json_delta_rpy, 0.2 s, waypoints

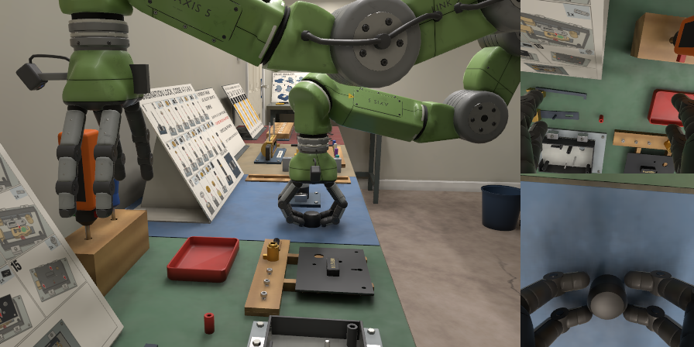R 328 -12 2, 0 0 -100, 84 55 0, 30, tips 19 -23 131, 18 23 130, -18 23 131, -18 -23 130. L 344 436 178, 0 0 -100, 54 -84 0, 126, tips 18 74 147, 18 -74 147, -18 -74 147, -18 74 147. Base. Camera -80 744 306, 56 -80 -23, -82 -58 -1

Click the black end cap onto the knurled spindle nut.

{"right": {"position": {"x": -0.1, "y": 0.4, "z": 0.2}, "rotation": {"roll": 0.0, "pitch": 0.0, "yaw": -0.3}, "grip": 0.11, "thumb": {"thumb_x": 0.0, "thumb_y": 4.5, "thumb_z": -1.6}, "index": {"index_x": 0.0, "index_y": -5.8, "index_z": -0.8}, "middle": {"middle_x": 0.0, "middle_y": -6.3, "middle_z": -1.8}, "ring": {"ring_x": 0.0, "ring_y": 5.8, "ring_z": -0.9}}, "left": {"position": {"x": 0.0, "y": -0.7, "z": 0.4}, "rotation": {"roll": -0.2, "pitch": 0.1, "yaw": -0.5}}, "base": {"forward": 0.1, "left": 0.1, "turn_left": 0.0}}
